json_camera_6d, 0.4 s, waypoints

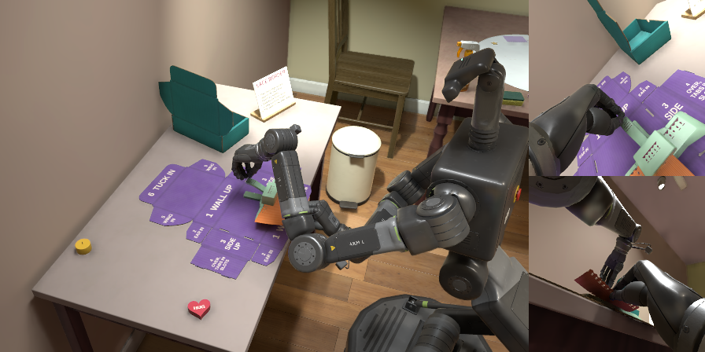R 84 109 1484, -91 -11 40, -11 -86 -50, 0, tips 15 42 126, 16 54 126, 6 45 63, -10 43 56, -22 42 51. L -46 -8 1523, -9 73 68, 78 48 -41, 0, tips 14 -43 123, 22 -52 126, 4 -50 125, -13 -51 122, -27 -53 109. Base. Camera 1861, 2 -77 -64
{"right": {"position": [0.084, 0.109, 1.484], "rotation": [-0.398, 0.505, -0.766, -0.114, -0.856, -0.505], "gripper": 0.000, "thumb": [0.015, 0.042, 0.126], "index": [0.016, 0.054, 0.126], "middle": [0.006, 0.045, 0.063], "ring": [-0.010, 0.043, 0.056], "little": [-0.022, 0.042, 0.051]}, "left": {"position": [-0.046, -0.008, 1.523], "rotation": [0.621, -0.492, 0.610, 0.779, 0.476, -0.408], "gripper": 0.000, "thumb": [0.014, -0.043, 0.123], "index": [0.022, -0.052, 0.126], "middle": [0.004, -0.050, 0.125], "ring": [-0.013, -0.051, 0.122], "little": [-0.027, -0.053, 0.109]}, "base": [0.000, 0.000, 0.000]}

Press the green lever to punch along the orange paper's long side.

{"right": {"position": [0.085, 0.108, 1.485], "rotation": [-0.398, 0.504, -0.766, -0.113, -0.856, -0.504], "gripper": 0.000, "thumb": [0.016, 0.057, 0.122], "index": [0.018, 0.042, 0.122], "middle": [0.006, 0.045, 0.064], "ring": [-0.011, 0.044, 0.055], "little": [-0.022, 0.042, 0.051]}, "left": {"position": [-0.046, -0.008, 1.523], "rotation": [0.621, -0.491, 0.611, 0.779, 0.476, -0.408], "gripper": 0.000, "thumb": [0.015, -0.044, 0.123], "index": [0.021, -0.048, 0.124], "middle": [0.004, -0.049, 0.124], "ring": [-0.013, -0.051, 0.122], "little": [-0.027, -0.054, 0.109]}, "base": [0.000, 0.000, 0.000]}
